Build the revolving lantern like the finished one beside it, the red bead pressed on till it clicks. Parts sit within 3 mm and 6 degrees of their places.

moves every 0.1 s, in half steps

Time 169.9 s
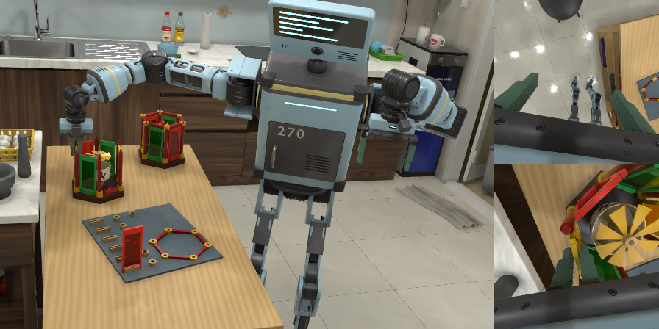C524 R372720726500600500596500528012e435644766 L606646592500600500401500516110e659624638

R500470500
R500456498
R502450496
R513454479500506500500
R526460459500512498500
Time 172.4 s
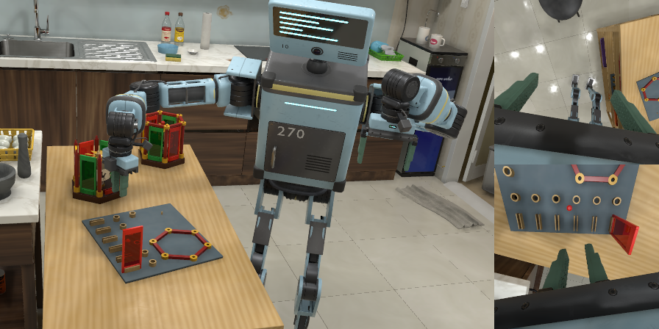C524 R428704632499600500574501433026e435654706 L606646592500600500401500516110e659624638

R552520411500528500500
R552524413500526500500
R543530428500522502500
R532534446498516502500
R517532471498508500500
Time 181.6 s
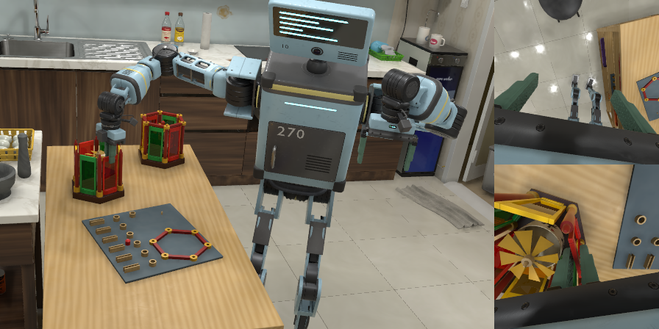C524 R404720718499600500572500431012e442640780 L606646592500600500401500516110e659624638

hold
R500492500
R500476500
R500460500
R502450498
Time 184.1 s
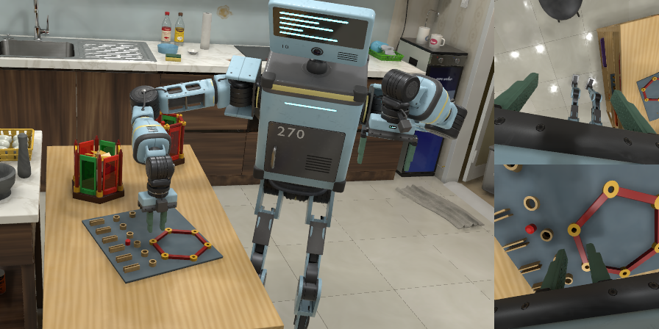C524 R456741641499600500587501548030e434661711 L606646592500600500401500516110e659625638

R526552461498480500500
R513540481
R504526496
R500512500500500500500
R500502500
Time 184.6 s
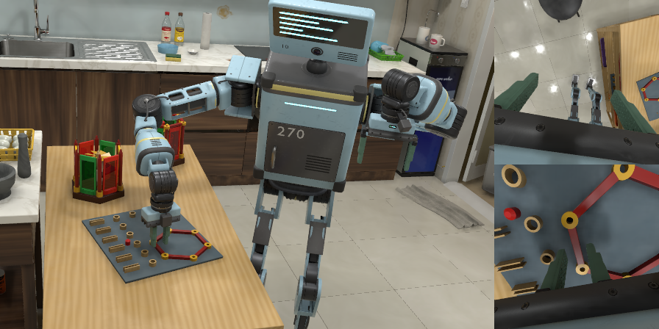C524 R458749637499600500584501554030e437666704 L606646592500600500401500516110e659625638

hold
hold
R494484506500504500500
R489468515500508500500
R476452535500516500500
R463444556500526500497
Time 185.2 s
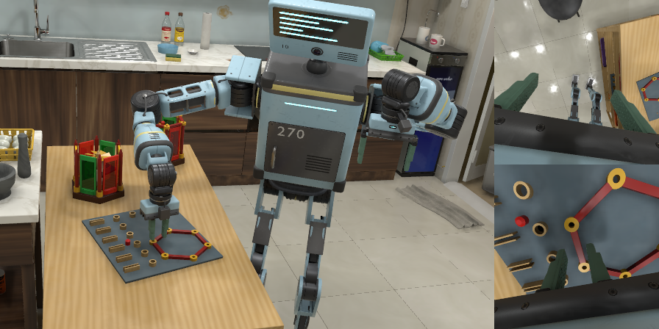C524 R456743641499600500587501549030e435663710 L606646592500600500401500516110e659625638

R453442568500532500500
R451444574500534500500
R450448576500536500500
R448452577502536500500
R448456577502536498500
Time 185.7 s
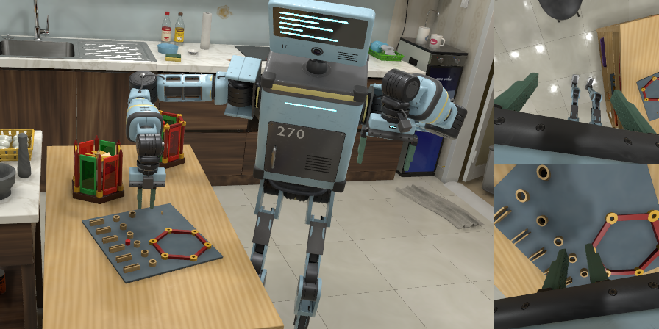C524 R443728661499600500598501518027e429653733 L606646592500600500401500516110e659625638

R447458575500536498500
R448460577500536500500
R448460577502536500500
R450462576502536500500e516478577
R448466577500536500500
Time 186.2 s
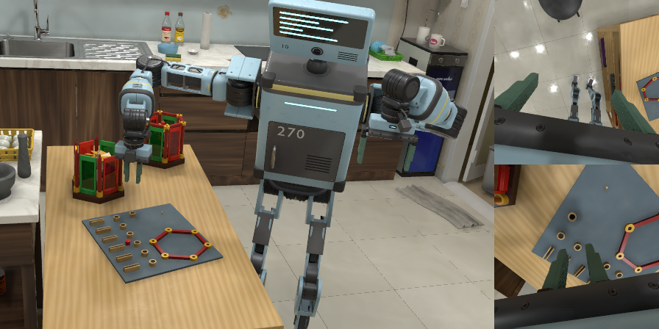C524 R429717682499600500599501484027e431644756 L606646592500600500401500516110e659624638

R448468577500536500500
R448472579502536500500
R448470577500536500500
R448474577500536500500
R448480577502536500500
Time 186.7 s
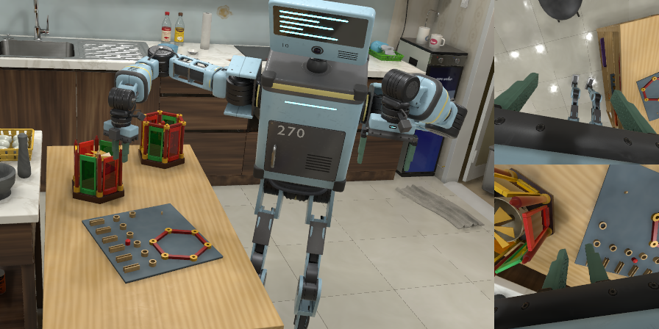C524 R415709703500600500587500451027e439639774 L606646592500600500401500516110e659624638

R449486574502534500500
R455498564500530502500e522498533
R464512552500524502500
R479522529500514500500
R492522510
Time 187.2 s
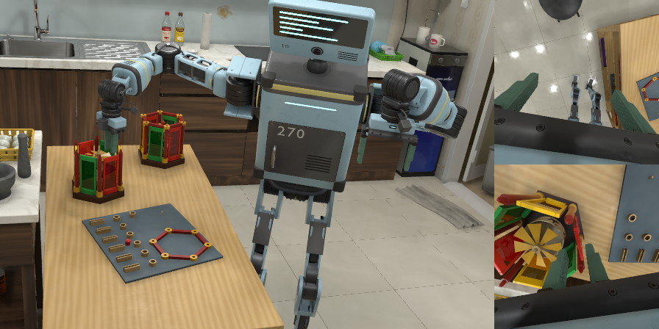C524 R404710719500600500572500431027e443638782 L606646592500600500401500516110e659624638

R500516500
hold
hold
hold
R500510500
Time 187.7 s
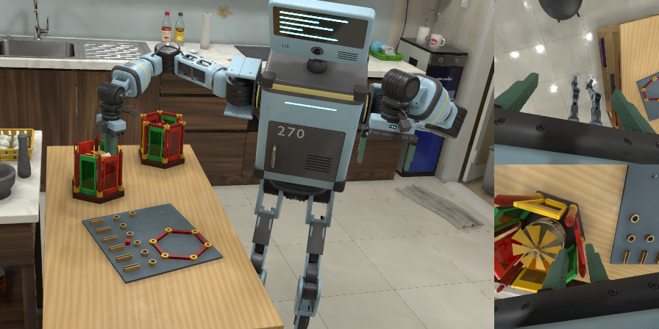C524 R404712719500600500572500431027e443638781 L606646592500600500401500516110e659624638

R500520498
R500526498
R500528500
R500526500
R500520500
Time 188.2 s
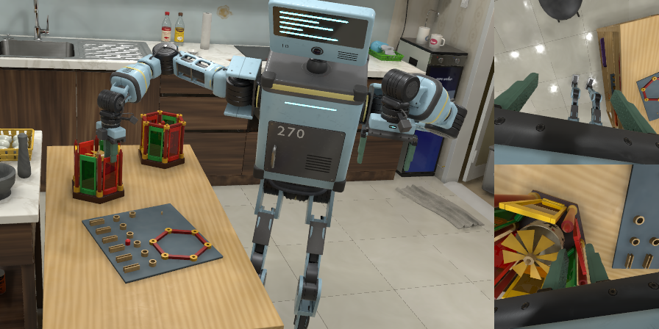C524 R404719718500600500573500431027e442638780 L606646592500600500401500516110e659624638

R500512500
hold
hold
R500500500500500500473
hold
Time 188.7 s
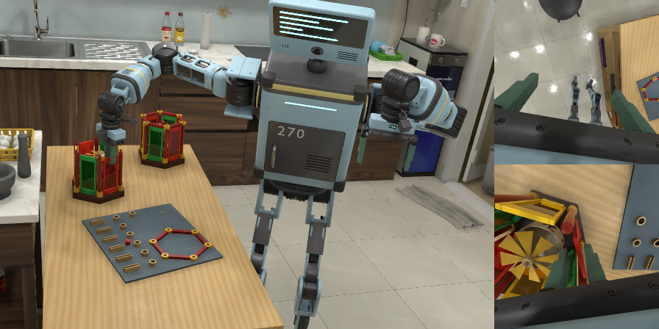C524 R404720718500600500573500431016e442639779 L606646592500600500401500516110e659624638

hold
hold
hold
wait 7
R500500500500500500510
R500500500500500500507
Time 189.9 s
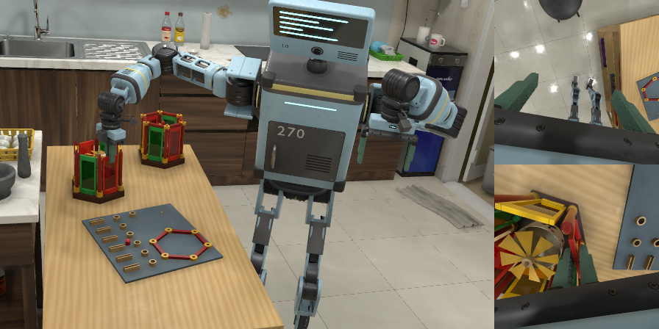C524 R404720718500600500573500431015e442639779 L606646592500600500401500516110e659624638

hold
hold
R500490500e504508508
R500474500e506502510
R502460500e509494512
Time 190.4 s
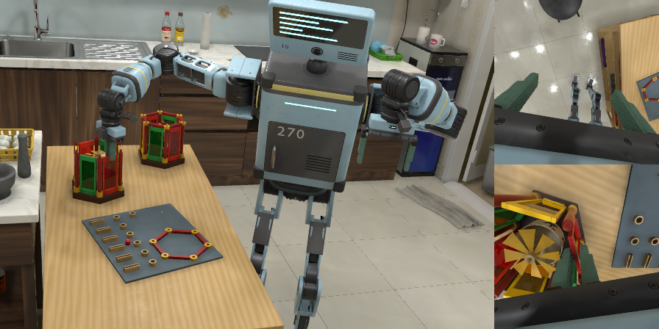C524 R404716718499600500573500431012e442639780 L606646592500600500401500516110e659625638

R502450500
R509454486500494500500
R526468461500482500500
R541488438500472500500
R549504426500466500500
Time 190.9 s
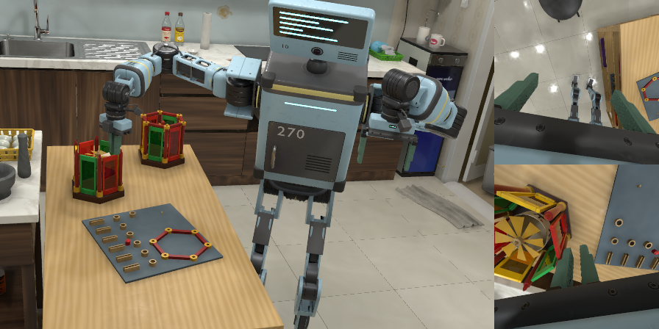C524 R411708709499600500582501443012e442638779 L606646592500600500401500516110e659625638

R552516421500464500518
R554522421500462500500e472520449
R554526421500462500500
R554528419500462498500
R554532419500462498500
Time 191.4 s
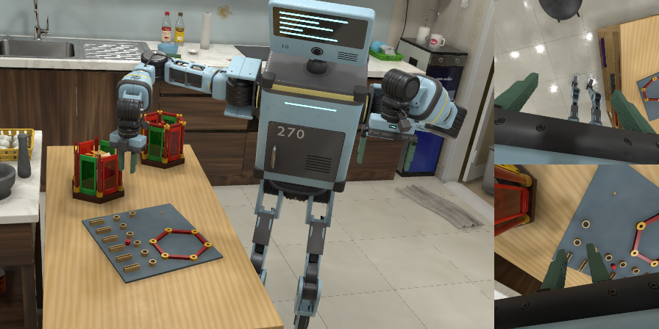C524 R425715687500600500597500476030e434642763 L606646592500600500401500516110e659625638

R554534419500462500500
R552534421500464500500
R552536421498464500500
R554540421498462500500
R554542421500462500500
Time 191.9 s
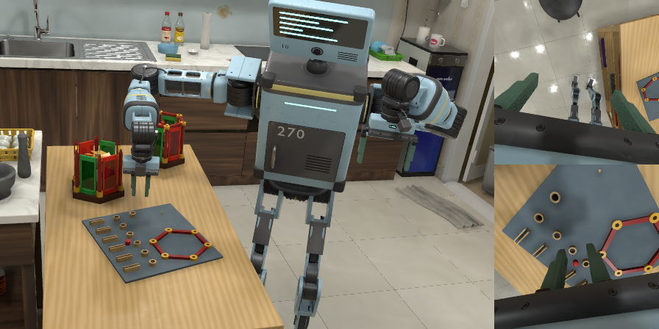C524 R440725665499600500599501511030e429650741 L606646592500600500401500516110e659625638

R554544419500462500500
R552546421500464500500
R552550421500464500500e514530411
R552554423498464500500e522530409
R547556430498468500500
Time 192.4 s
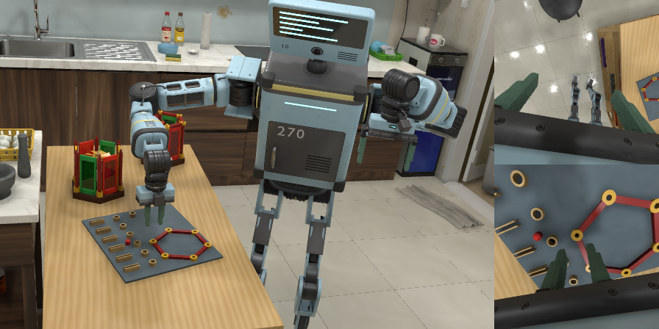C524 R454738644499600500590501544030e432659715 L606646592500600500401500516110e659624638

R537558444500474500500
R526552463500482500500
R511538483
R502524498498498500500
R500510500
